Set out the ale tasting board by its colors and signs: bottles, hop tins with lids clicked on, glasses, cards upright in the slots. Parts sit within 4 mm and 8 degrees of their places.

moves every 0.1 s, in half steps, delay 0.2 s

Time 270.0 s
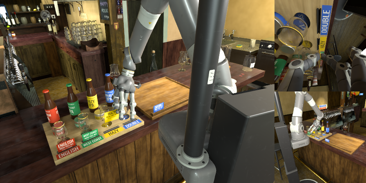C528 R469628436469590468557491418000t500489675i530598675m500508677r470596676e527492403

R504514500
hold
R502500501500500500500
hold
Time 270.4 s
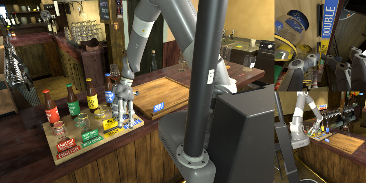C528 R468637435468589468557491418000t500489675i530598675m500508677r470596676e522496407

hold
hold
hold
R499502502498498499500
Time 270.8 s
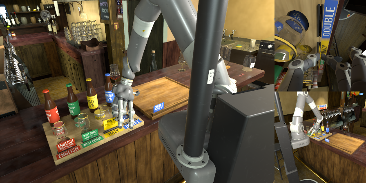C528 R468637435468589468557491418000t500489675i530598675m500508677r470596676e522496407

R499504502496496498500
R499504502
R499506502498498499500
R500510500498498499500
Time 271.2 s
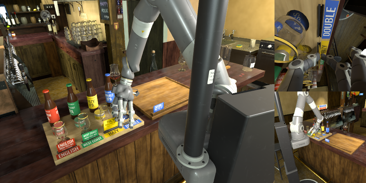C528 R468637435470589466558489419000t500489675i530598675m500508677r470596676e521497408

R502514501e485508504
R502512501
R502510501
R500510500502500496500
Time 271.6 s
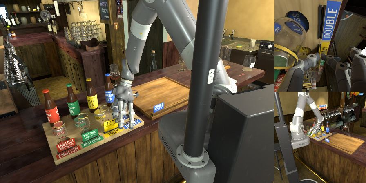C528 R468640435470589465559488420000t500489675i530598675m500508677r470596676e518498409

R498510499505500494500
R495510497505500494500
R496508496503500495500
hold
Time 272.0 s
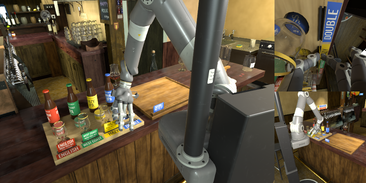C528 R468642435473591467559488420000t500489675i530598675m500508677r470596676e516499408

hold
hold
hold
Rt500508497i500499500m500488495r500499500
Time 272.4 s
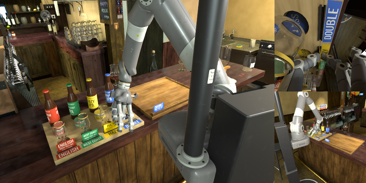C528 R467643435475591468558488420000t500489675i530598675m500508677r470596676e515500407

Rt500503499i500499500m500496499
Rt500499500i500501500m500501500r500501500
Rt500498500i500501500m500502500r500501500
Rt500496500m500503500
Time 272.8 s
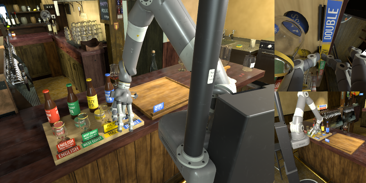C528 R467643435475591468558488420000t500488675i530597676m500509678r470595676e515500407

Rt500495500m500504500
Rt500493500i500512492m500506500r500514492
Rt500496500i500515491r500517490
Rt500497500i500516490r500516490
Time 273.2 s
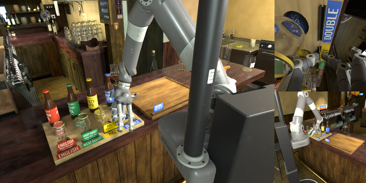C528 R467643435475591468558488420005t500484675i530599675m500513678r470596676e515500408

Ri500516489r500516489
R500496500i500511491r500513490
R502478501i500509493r500510492
R504458500t500499500m500502500
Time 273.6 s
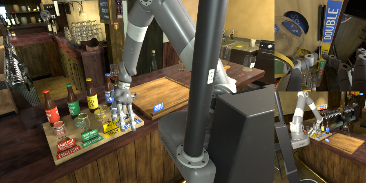C528 R467643435475591468558488420013t500481675i530618663m500517678r470618663e515500408

R523438498r500504496
R549432500
R579454504502500501500i500502498
R601484509r500505496
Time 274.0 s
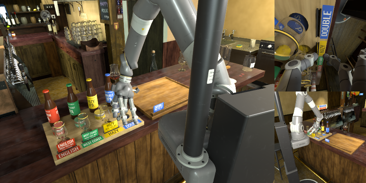C528 R471632435474591468558488420015t500480676i530623659m500518678r470622660e521495404

R606500520
R603504536501502498500i500503497r500503497
R596504553
R590504566
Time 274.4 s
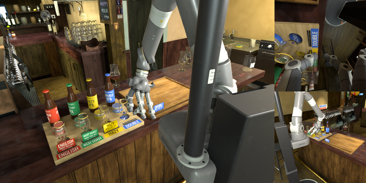C528 R493628438474591469558490419015t500480676i530623659m500519678r470625657e535489402

R580504576500500500500
R575504583
R575504583501502498500
R573504582
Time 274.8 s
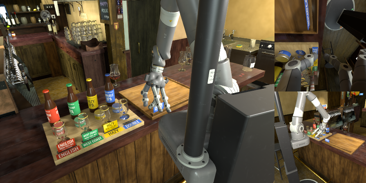C528 R512629454473591470558490419015t500480676i530622659m500519678r470625657e538490409

R570504578
R564506573502500501500
R547510553
R528514530
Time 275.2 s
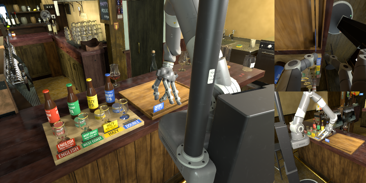C528 R528630471473592470557490418015t500480676i530622659m500519678r470625657e537495422

R512510513
hold
hold
hold
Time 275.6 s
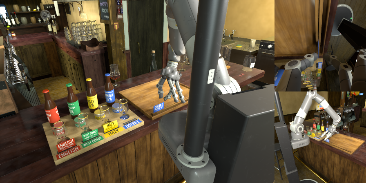C528 R533632478473592470557491418015t500480676i530622659m500519678r470625657e537499429

hold
R497512501
R499526502
R498538504
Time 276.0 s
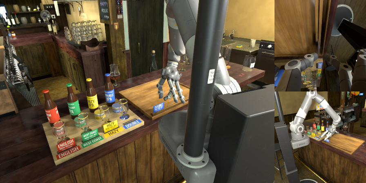C528 R533632478473592471557491418015t500480676i530622659m500519678r470625657e537499429

R499542502
R500536500
R500526500
R500514500
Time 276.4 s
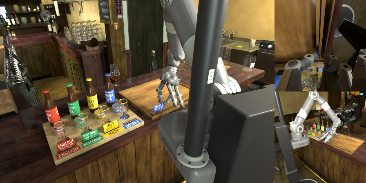C528 R533641478473592470557491418015t500480676i530622659m500519678r470625657e535503434

hold
hold
hold
Rt500504500i500502498m500495500
hold
